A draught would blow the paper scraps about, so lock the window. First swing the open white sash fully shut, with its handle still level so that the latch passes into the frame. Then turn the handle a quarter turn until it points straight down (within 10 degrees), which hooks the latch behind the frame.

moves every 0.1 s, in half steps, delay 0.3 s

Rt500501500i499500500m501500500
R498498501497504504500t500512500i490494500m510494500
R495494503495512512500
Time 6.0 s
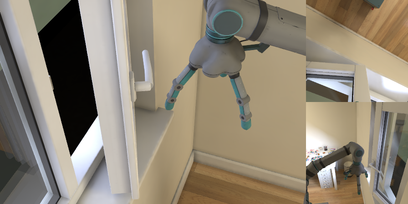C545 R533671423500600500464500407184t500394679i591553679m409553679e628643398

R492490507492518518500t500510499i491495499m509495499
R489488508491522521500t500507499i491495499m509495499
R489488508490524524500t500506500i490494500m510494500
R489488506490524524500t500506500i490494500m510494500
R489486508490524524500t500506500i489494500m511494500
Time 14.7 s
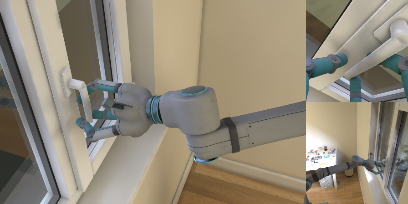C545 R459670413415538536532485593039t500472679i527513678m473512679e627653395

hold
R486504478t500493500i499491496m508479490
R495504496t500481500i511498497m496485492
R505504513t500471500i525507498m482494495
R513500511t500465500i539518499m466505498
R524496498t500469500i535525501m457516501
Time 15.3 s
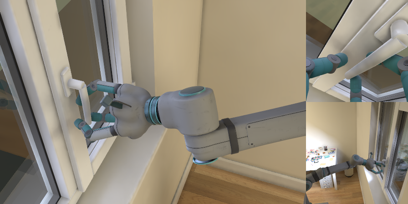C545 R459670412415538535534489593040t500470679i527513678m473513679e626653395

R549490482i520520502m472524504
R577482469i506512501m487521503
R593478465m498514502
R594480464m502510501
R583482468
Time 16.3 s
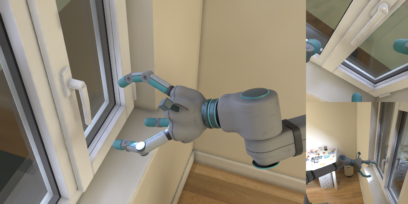C545 R488665404413537534532489594135t500423679i567538678m433538679e654654401

hold
hold
hold
hold
hold
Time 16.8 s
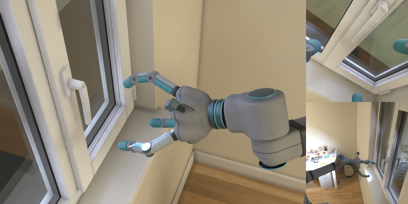C545 R489665403414538534532489594135t500423679i567538678m433539679e655654401

hold
hold
hold
hold
hold
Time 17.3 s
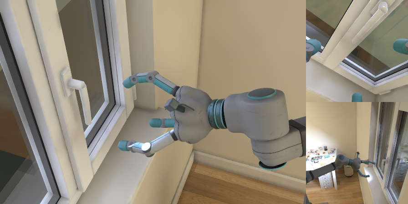C545 R489665403414538534532489594135t500423679i567538678m433539679e655654401

done
